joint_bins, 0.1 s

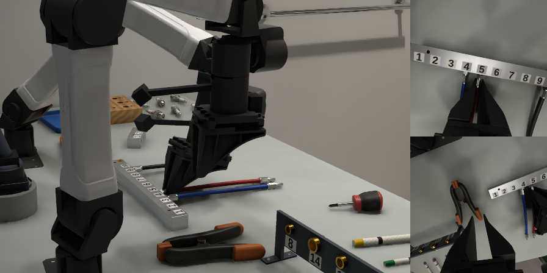R joints 19 -1 106 76 90 23, 266 -210 919, -2 0 -100, 8 100 0, 21. L joints 47 46 68 74 76 52, 274 -44 821, -27 -6 -96, -10 99 -4, 10. Camera -98 -1124 1278, 36 88 -30, 93 -37 2

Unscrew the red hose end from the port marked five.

128 128 128 128 128 128 71 129 131 123 134 130 129 86
